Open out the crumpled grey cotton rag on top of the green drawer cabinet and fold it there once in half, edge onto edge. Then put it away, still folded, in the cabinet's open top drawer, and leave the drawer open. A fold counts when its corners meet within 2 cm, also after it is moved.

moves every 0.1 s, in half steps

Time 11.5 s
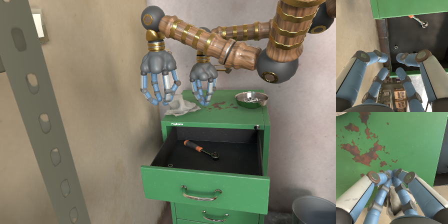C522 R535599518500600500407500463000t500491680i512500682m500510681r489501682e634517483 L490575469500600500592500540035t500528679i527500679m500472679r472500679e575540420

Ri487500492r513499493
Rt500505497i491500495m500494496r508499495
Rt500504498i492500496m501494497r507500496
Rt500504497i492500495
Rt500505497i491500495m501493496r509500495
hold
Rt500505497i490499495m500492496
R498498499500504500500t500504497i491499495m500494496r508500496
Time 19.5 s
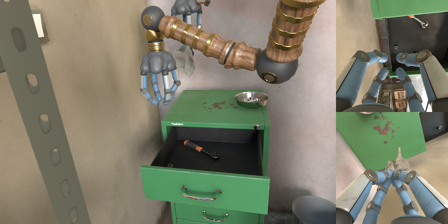C522 R523531541501600500400501493003t500490679i507501678m500513679r487500679e614477492 L490575469500600500592500540035t500528679i527500679m500472679r472500679e575541420

hold
hold
hold
hold
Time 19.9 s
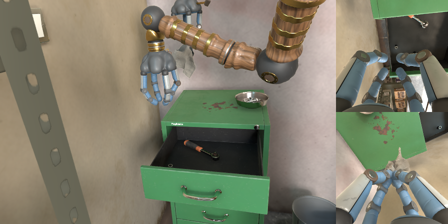C522 R523531541501600500400501493003t500490679i507501678m500513679r487500679e614477492 L490575469500600500592500540035t500528679i527500679m500472679r472500679e575541420

hold
hold
hold
hold
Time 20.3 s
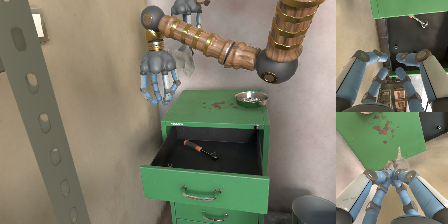C522 R523531541501600500400501493003t500490679i507501678m500513679r487500679e614477492 L490575469500600500592500540035t500528679i527500679m500472679r472500679e575541420

R504500495e498490499
R507518485
R511538475
R514560465499498502500
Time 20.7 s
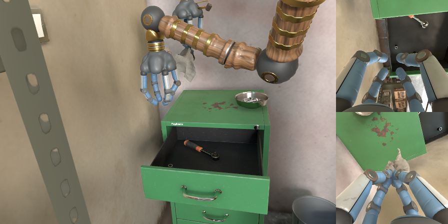C522 R524537537500600500400500493003t500490679i507501678m500513679r487500679e617480492 L490575469500600500592500540035t500528679i527500679m500472679r472500679e575540420

R515570460
R514576455
R514574455
R515576457
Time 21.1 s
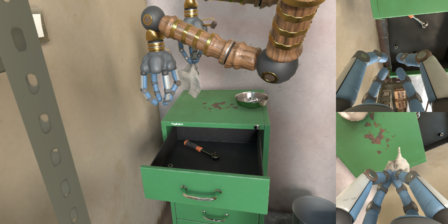C522 R527555528500600500400500492003t500490679i507501678m500513679r487500679e623495491 L490575469500600500592500540035t500528679i527500679m500472679r472500679e575540420

R515578460e519548487
R515582473e517540486
R513584490
R515584507
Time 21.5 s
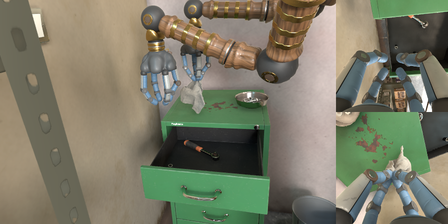C522 R529574523500600500400500492003t500490679i507501678m500513679r487500679e628505488 L490575469500600500592500540035t500528679i527500679m500472679r472500679e575540420

R516582516
R516576524502500501500
R517570530
R514556530
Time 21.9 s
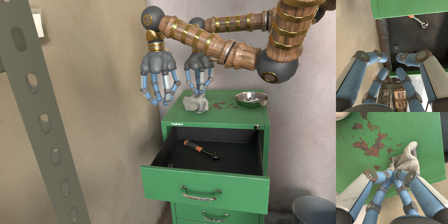C522 R533591530500600500400500492003t500490679i507501678m500513679r487500679e627510485 L490575469500600500592500540035t500528679i527500679m500472679r472500679e575540420

R514544527
R513536529
R510532529
R508524525
